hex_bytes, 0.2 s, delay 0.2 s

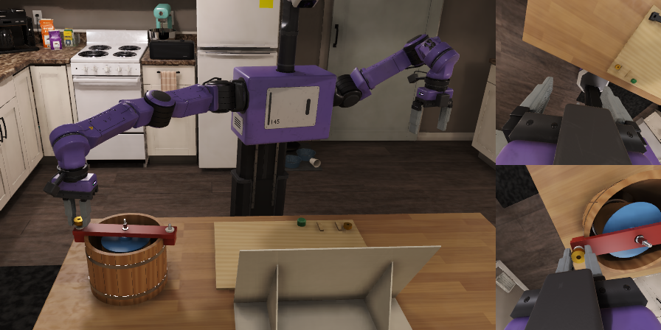R -406 631 1026, -2 100 1, 100 2 -6, 25. L 562 475 1355, 0 100 0, -94 0 -34, 94. Base. Camera 1695, 1 41 91, 100 -3 0

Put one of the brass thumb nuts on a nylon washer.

7F87E57F87DF80CDA6C9C800800800800800800000800800800
